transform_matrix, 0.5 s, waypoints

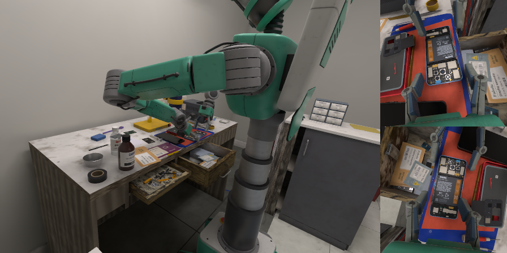R 395 -186 50, -3 40 -91, 100 7 0, 65. L 397 -90 17, 6 -73 -69, -100 -8 1, 84. Base. Camera -169 743 419, 54 -78 -32, -80 -59 10
right matrix: -0.061 0.998 -0.026 0.395 0.912 0.066 0.405 -0.186 0.405 0.001 -0.914 0.050; gripper: 0.065
left matrix: 0.062 -0.996 0.057 0.397 -0.682 -0.084 -0.726 -0.090 0.728 0.006 -0.685 0.017; gripper: 0.084
base: 0.000 0.000 0.000

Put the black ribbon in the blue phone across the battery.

right matrix: -0.031 0.999 -0.015 0.388 0.900 0.035 0.435 -0.209 0.436 0.000 -0.900 0.068
left matrix: 0.063 -0.996 0.057 0.395 -0.689 -0.085 -0.720 -0.061 0.722 0.006 -0.692 0.041; gripper: 0.081
